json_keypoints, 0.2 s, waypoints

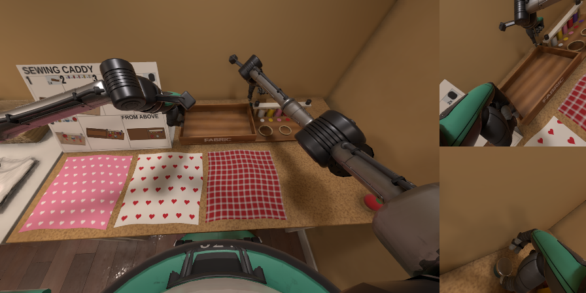R 721 -196 856, 14 0 -99, 62 -78 9, 52, tips 15 13 125, 23 80 125, 6 80 126, -10 40 66, -21 39 59. L 451 107 953, 0 0 -100, -96 26 0, 0, tips 21 -44 80, 17 -48 125, 6 -44 74, -10 -40 66, -22 -39 60. Base. Camera 127 -3 1293, 57 -2 -82, -4 -100 0
{"right": {"points": [704.1, -196.1, 974.6, 698.9, -168.2, 852.6, 743.2, -224.3, 859.0], "thumb": [15.3, 13.3, 124.7], "index": [23.5, 80.0, 125.3], "middle": [6.2, 80.0, 125.5], "ring": [-9.6, 40.1, 65.9], "little": [-21.4, 39.5, 59.1]}, "left": {"points": [451.5, 107.1, 1072.7, 441.7, 110.0, 952.7, 461.0, 104.8, 952.7], "thumb": [21.2, -44.3, 80.4], "index": [17.3, -47.8, 124.5], "middle": [5.7, -43.9, 74.3], "ring": [-10.0, -40.2, 66.3], "little": [-22.1, -38.9, 59.6]}, "base": [0.0, 0.0, 0.000]}

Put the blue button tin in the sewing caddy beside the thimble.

{"right": {"points": [703.7, -196.2, 969.9, 698.5, -168.2, 847.9, 742.9, -224.5, 854.3], "thumb": [15.4, 13.1, 124.7], "index": [23.5, 80.2, 125.3], "middle": [6.2, 80.1, 125.5], "ring": [-9.6, 40.1, 66.0], "little": [-20.9, 39.5, 58.4]}, "left": {"thumb": [21.2, -43.7, 80.1], "index": [17.3, -47.8, 124.1], "middle": [5.7, -43.9, 74.2], "ring": [-10.2, -39.9, 66.8], "little": [-22.4, -38.2, 59.9]}}
